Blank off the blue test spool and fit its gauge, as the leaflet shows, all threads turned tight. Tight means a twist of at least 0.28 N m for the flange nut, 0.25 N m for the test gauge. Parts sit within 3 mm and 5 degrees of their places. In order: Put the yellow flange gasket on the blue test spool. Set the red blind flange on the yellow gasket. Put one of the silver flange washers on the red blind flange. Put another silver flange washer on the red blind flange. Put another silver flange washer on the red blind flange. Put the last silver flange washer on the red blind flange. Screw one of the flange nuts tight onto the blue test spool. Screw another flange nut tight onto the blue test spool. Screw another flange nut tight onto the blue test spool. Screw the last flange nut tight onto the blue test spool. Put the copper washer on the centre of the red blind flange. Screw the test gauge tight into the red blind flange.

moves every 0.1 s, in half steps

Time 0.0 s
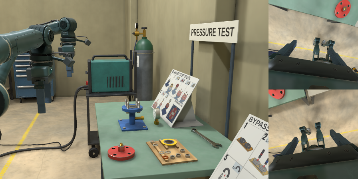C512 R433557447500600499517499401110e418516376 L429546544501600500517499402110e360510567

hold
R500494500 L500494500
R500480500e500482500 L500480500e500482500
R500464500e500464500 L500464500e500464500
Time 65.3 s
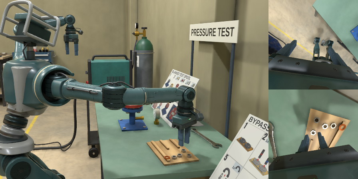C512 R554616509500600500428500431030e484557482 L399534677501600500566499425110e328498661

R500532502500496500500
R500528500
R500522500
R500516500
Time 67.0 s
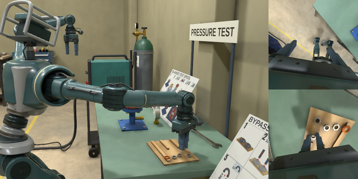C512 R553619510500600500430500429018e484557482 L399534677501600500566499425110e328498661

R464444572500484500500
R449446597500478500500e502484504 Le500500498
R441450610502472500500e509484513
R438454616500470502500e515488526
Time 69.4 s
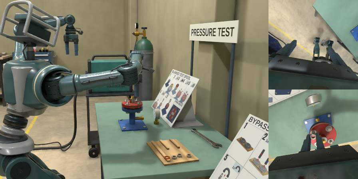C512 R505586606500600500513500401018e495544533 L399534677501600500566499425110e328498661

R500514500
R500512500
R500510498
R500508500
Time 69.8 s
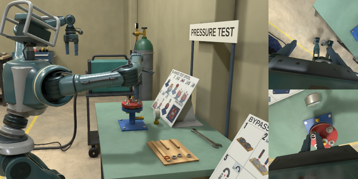C512 R505589606500600500513500401018e495545532 L399534677501600500566499425110e328498661

R500508500
R500508500
R502506500
hold
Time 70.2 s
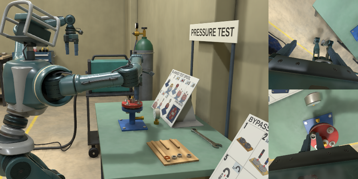C512 R505590606500600500513500401018e495546532 L399534677501600500566499425110e328498661

hold
hold
R500502498500544500500
R502502498500586502500
R502502498500604502500
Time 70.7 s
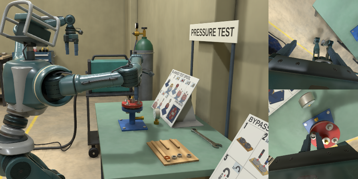C512 R505590606500600500483500401018e495546532 L399534678501600500566499425110e328498661

R502502498500606502500e498490496
R502502498500608500500
R502502498500608500500
R502502498500606502500
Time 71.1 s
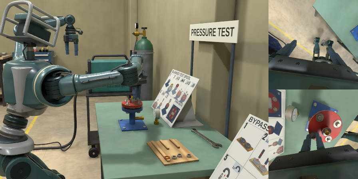C512 R505590606500600500420500440018e495544532 L399534678501600500566499425110e329498661

R500502498500608502500
R500502498500606500500
R500502498500608502500
R500502498500608502500
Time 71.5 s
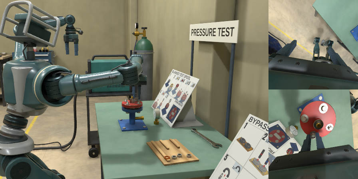C512 R505590606500600500401500513018e495544532 L399534678501600500566499425110e329498661

R500502498500606502500
R500502498500606502500e498488498
R500502498500606502500
R500502498500606502500
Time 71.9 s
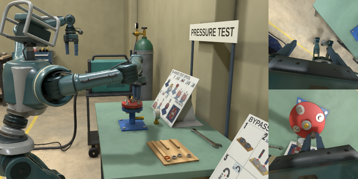C512 R505590606501600500438501578018e495542532 L399534677501600500566499425110e328498661

R500502498500606502500
R500502498500606502500
R500502498502606502500
R500502500502606502500
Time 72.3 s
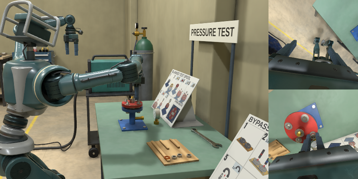C512 R505590606501600500509500600018e495541532 L399534678501600500566499425110e328498661

R500502500502608502500
R500502500502608502500
R500502500502606502500e498490498
R500502500502604502500
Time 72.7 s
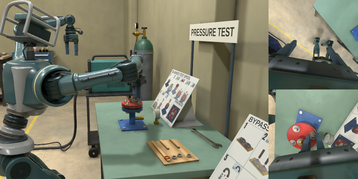C512 R505590606500600500576500565018e494540532 L399534677501600500566499425110e328498661

R500502500502598502500
R500502500500562502500
R500502500500524502500
hold
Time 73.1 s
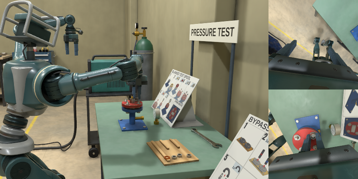C512 R505590606500600500597500523018e494539532 L399534677501600500566499425110e328498661

R500502500500500500500
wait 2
R500502500500500500510
R500502500500500500509
hold
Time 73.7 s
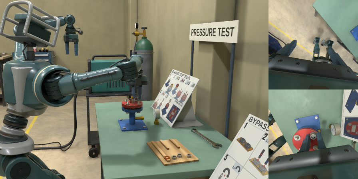C512 R505591606500600500597500522027e494539532 L399534677501600500566499425110e329498661

hold
R500498500500492500500
R500500500500454500500
R500500500500412500500
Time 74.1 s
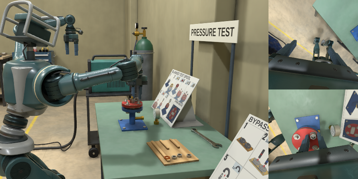C512 R505590606500600500594500535027e494540532 L399534677501600500566499425110e329498661

R502500500500390500500
R502500500500386498500
R500500500500384498500
R498500500500384500500e500500498
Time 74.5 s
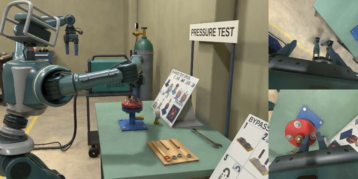C512 R505590606500600500539500592027e495542532 L399534677501600500566499425110e329498661

R500500500500384500500
R500500500500384498500
R500500500500386498500
R500500500500384498500
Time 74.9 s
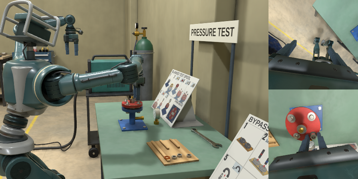C512 R505590606500600500458500591027e495542532 L399534677501600500566499425110e328498661

R500500500500384500500
R500500500500384500500
R500500500500384498500
R500500500500386498500e500500500
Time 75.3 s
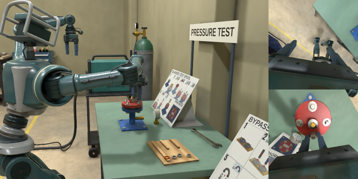C512 R505590606500600500404500529027e495544532 L399534677501600500566499425110e328498661

R500500500500386500500
R500500500500384500500
R500500500500386500500
R500500500500386498500
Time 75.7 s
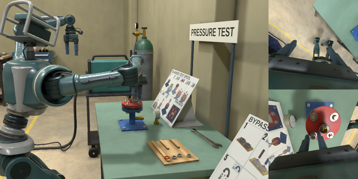C512 R505590606500600500414500449027e495545532 L399534677501600500566499425110e328498661

R500500500500384498500
R500500500500384500500
R500500500500386500500e500502500
R500500500500386498500
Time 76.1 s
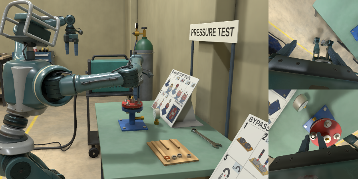C512 R505591606500600500480500402027e495546532 L399534677501600500566499425110e328498661

R500500500500384498500
R500500500500390500500
R500500500500412500500
R500500500500438500500
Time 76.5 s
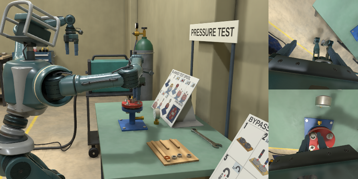C512 R505590606500600500553500415027e496547532 L399534677501600500566499425110e328498661

R500500500500464500500
R500500500500480500500
hold
hold
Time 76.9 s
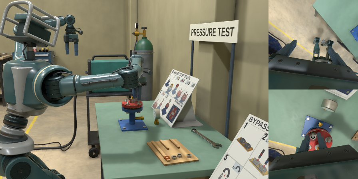C512 R505590606500600500568500427027e496547532 L399534677501600500566499425110e328498661

R500500500500500500500
R500500500500500500483
hold
hold
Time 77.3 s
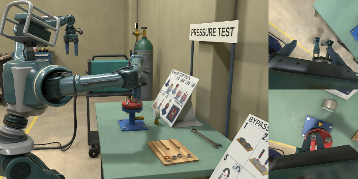C512 R505590606500600500568500427018e496547532 L399534677501600500566499425110e328498661

hold
R502500498500524500500e500494500
R502500498500566500500
R502500498500600500500
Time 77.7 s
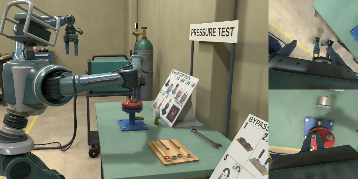C512 R505590606500600500543500410018e496547532 L399534677501600500566499425110e328498661

R502502498500612500500
R502500498500612502500e500492502
R502500498500612502500
R502500498500612502500
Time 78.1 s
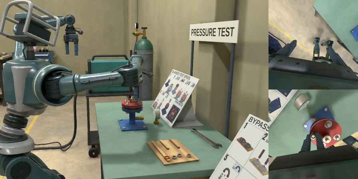C512 R505590606500600500465500406018e495546532 L399534678501600500566499425110e328498661

R502500498500612500500
R502502498500614500500
R502502498500614502500e498492496
R502502498500610502500
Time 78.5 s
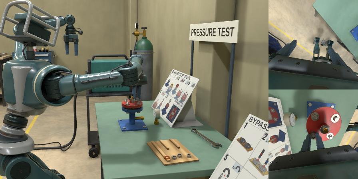C512 R505591606500600500408500461018e495545532 L399534678501600500566499425110e328498661

R502502498500612502500
R500502498500612502500
R500502498500612502500
R500502498500612502500
